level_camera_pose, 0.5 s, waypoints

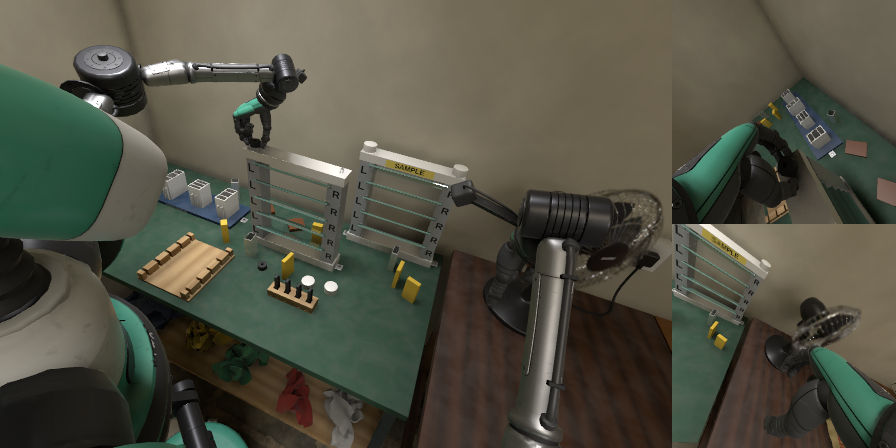R 301 361 338, 2 100 -1, 64 0 77, 66, tips 15 6 125, 23 87 126, 6 87 126, -10 40 66, -21 39 60. L -182 380 821, 1 100 0, 90 0 -43, 30, tips 15 -24 124, 24 -69 125, 6 -69 125, -10 -40 66, -21 -39 60. Base. Camera 721, 6 62 78, 99 -10 0
R575590335502600499564500577066t500500500i500500500m500500500r500500500l500500500 L454595455501600500590500457030t500500500i500500500m500500500r500500500l500500500 B500500500

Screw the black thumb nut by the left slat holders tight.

R575590335502600499564499577065r500500499 L454595455501600500524500403007t502470489i498515496m499516494r500500497l500500497
